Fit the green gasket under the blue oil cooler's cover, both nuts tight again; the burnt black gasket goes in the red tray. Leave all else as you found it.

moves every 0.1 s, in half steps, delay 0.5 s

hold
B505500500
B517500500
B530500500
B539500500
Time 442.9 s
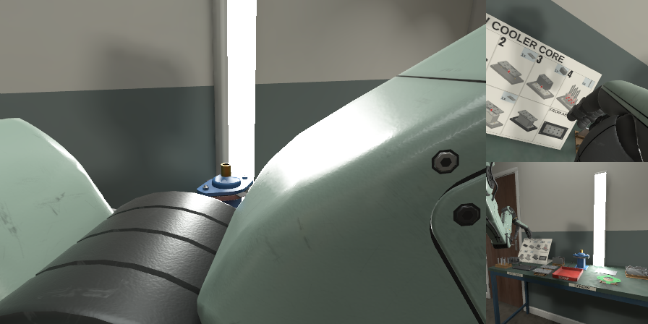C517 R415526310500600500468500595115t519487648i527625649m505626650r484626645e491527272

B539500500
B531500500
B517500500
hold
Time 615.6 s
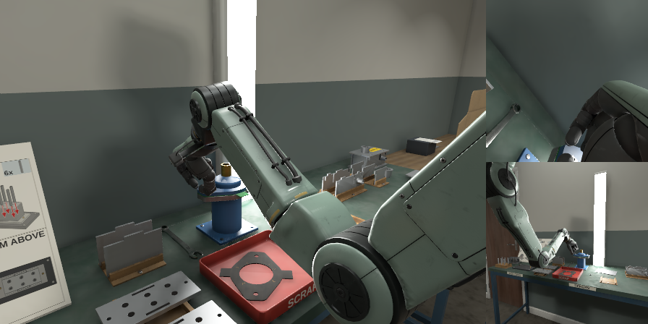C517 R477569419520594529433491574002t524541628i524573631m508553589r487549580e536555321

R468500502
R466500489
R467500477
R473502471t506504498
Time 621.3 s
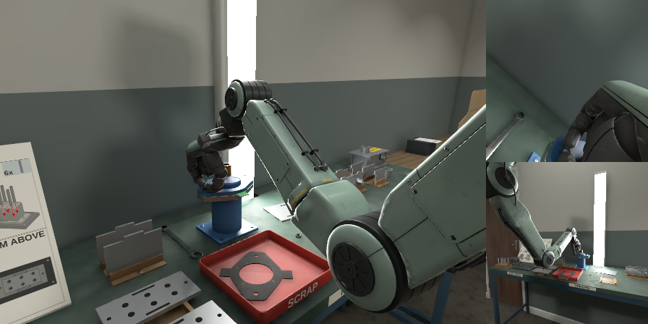C517 R479569421502599513442490581000t522542629i524568631m508553580r487550571e539553326

R498502499500506500500t503514493i503487492
hold
hold
Rt502507497i498493497m500500499
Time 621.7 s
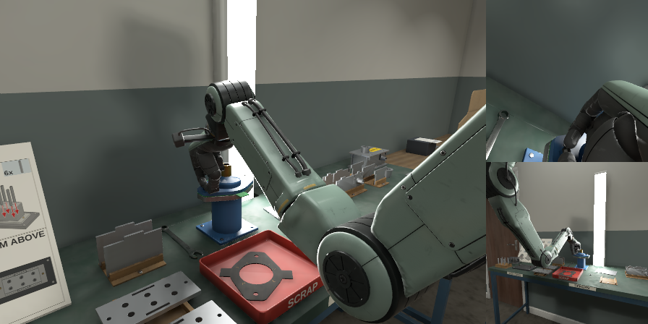C517 R479569421506599513462490592000t521542629i526568631m508554578r486551569e535553324

Rt501500500i498500500m500500501
Rt501499500i499501500m500500501
Rt501499500i500502500m500500501
Rt500498500
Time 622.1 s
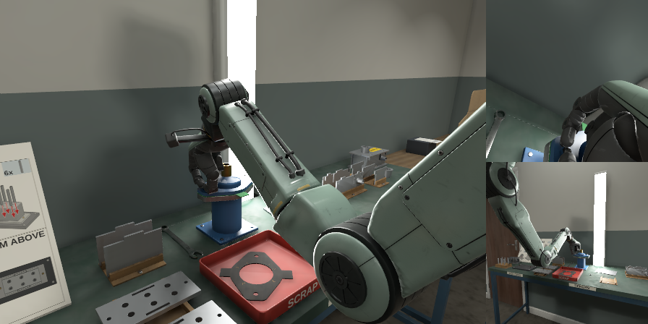C517 R478569421506599513463490592000t521542629i530567630m508554577r486551569e535553324

Ri500502500m500500499
Rt500497500i500503500
Rt500497500
Rt500497500
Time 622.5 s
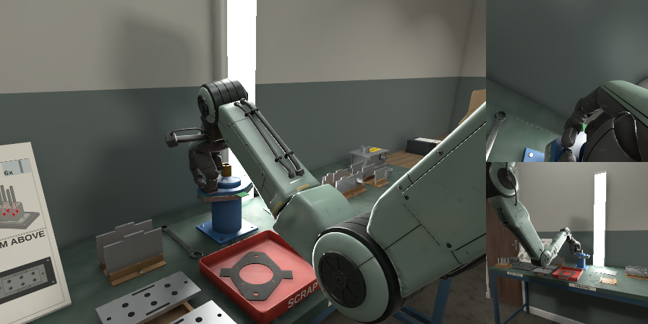C517 R478570421506599513463491592001t521541629i528569631m508554578r487551569e535553324

hold
Rt500498500
hold
R500494500
R500480500t500501500
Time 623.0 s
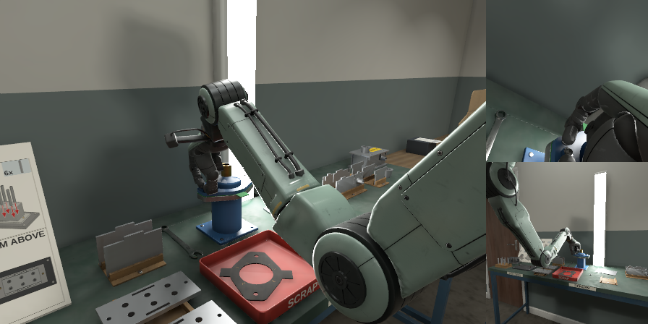C517 R478570421506599513463490592006t521537628i528572631m508554577r487551569e535553324

R500466500t500502500
R502456501t500503500
R502460501t501502500i499501500m500499504r500499503
R500470500i497501500m500499507r500499506
R498480499m500500507r500497508
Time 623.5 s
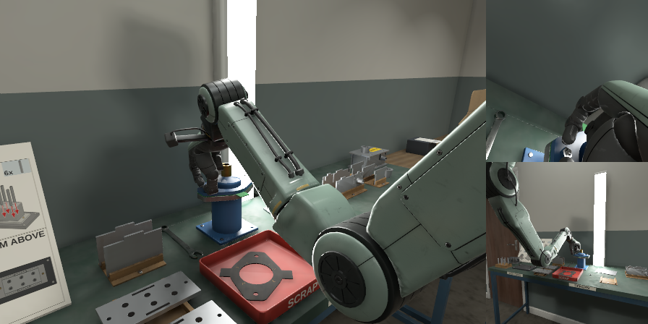C517 R478567421506599513463490592007t521537628i528572631m508554577r487551569e534553325

Rm500500507r500499506
Ri498500500m500500505r500499505
Rm499499504
hold
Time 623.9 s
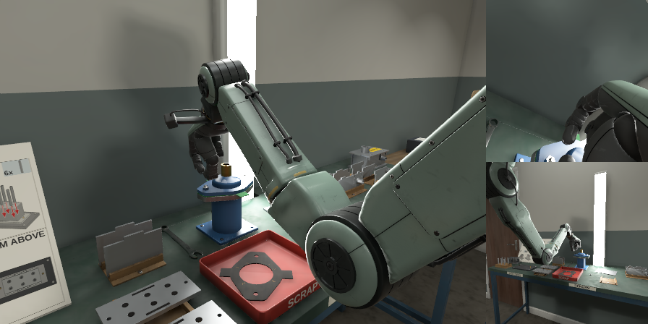C517 R478559421506599513463490592004t522539628i526573631m508553582r487550573e533550327

R511496499498498499500t501499500i500502500
R530488499497496501500i500502500
R553482498497494501500t500499500
R576478497497490501500
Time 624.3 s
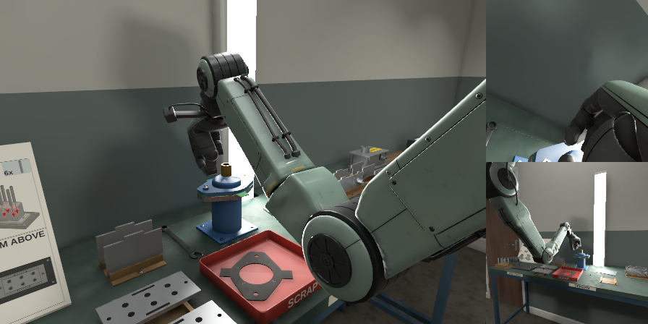C517 R478558421506599513463490592004t522539628i524573631m508553588r487549579e532550328

R585488495497488503500
R585510495497488503500
R581538496495488503500
R575562496495488503500
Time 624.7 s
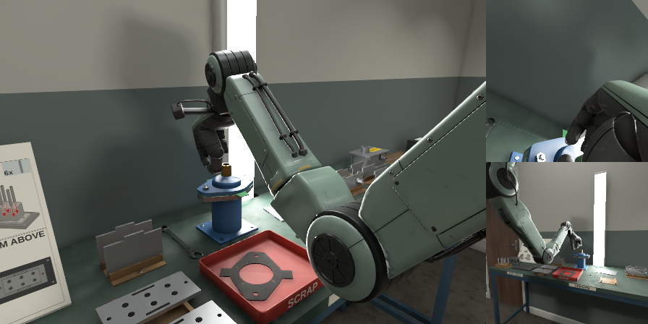C517 R485556421505599511460492591006t522538628i524575631m507552589r487549579e536551328

R572576497495488503500
R570582497495486503500
R568582498497486501500
R568582498497488501500
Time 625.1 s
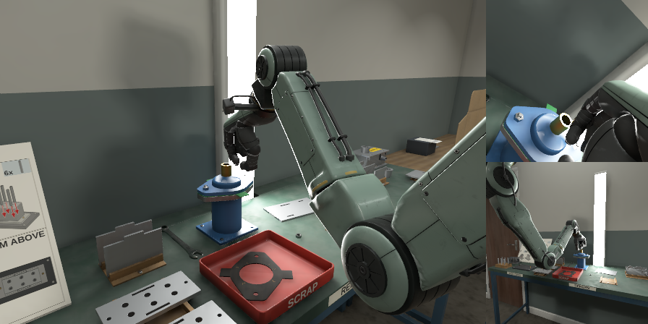C517 R505560419501600509451493587006t522538628i524575631m507552589r487549579e547555326

R564576497497488503500
R558568497497490503500
R545552497497492501500
R530538499498494499500
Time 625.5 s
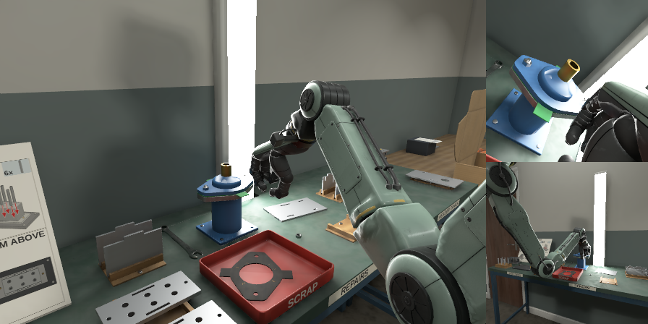C517 R521578418499600506442494581006t522538628i524575631m507552589r487549579e558561319

R516520501
R506508500
R501502498500500500500
hold
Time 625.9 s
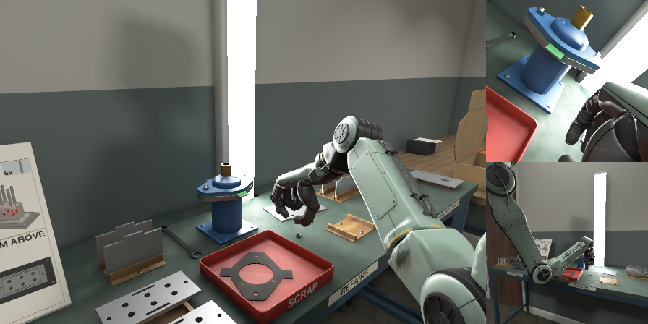C517 R532592418496600504436495577006t522538628i524575631m507552589r487549579e564563314

R500498500
hold
hold
R500498500
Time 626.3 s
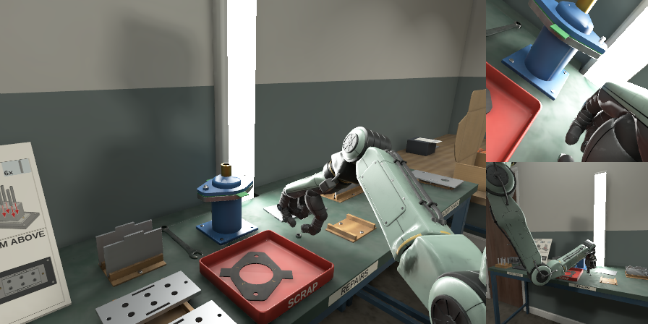C517 R533594418497600504436495576006t522538628i524575631m507552589r487549579e564563314

hold
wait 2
R499500502500494500500
R499502504500488500500
R501504504500482500500
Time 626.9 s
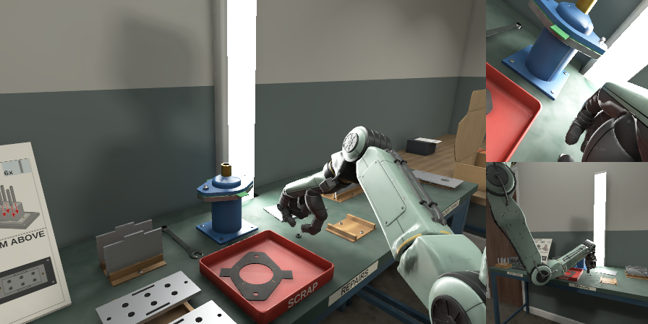C517 R533594418497600504436495576006t522538628i524575631m507552589r487549579e564563314

R502506507500476500500
R502506507500474500500
R500504506500476500500
R500504506500476500500
R500504506500474500500
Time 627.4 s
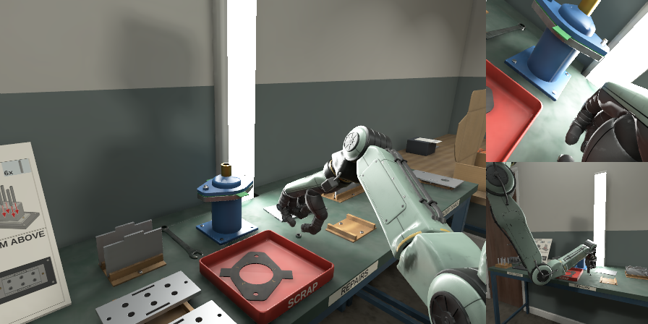C517 R533594418496600503429495571006t522538628i524575631m507552589r487549579e565562316

R500506506500476500500
R501506504500478500500
R501514503498484499500
R501520503498490499500
